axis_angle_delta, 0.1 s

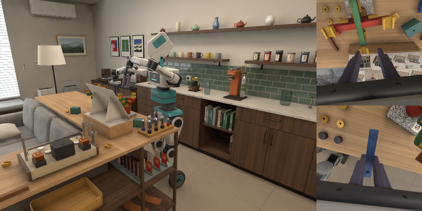R 430 -340 141, 0 0 -100, 36 -93 0, 19. L 460 3 309, 31 11 -94, -35 94 -1, 43. Base. Camera 1136 1720 661, -49 -82 -28, -86 52 0

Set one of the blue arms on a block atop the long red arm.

right position: 0.0 0.0 0.0; rotation: -0.98 -0.19 -0.01 0.1; gripper: 0.8
left position: -1.5 6.2 -0.1; rotation: -0.24 0.97 0.00 3.2
base: 0.0 0.0 0.0
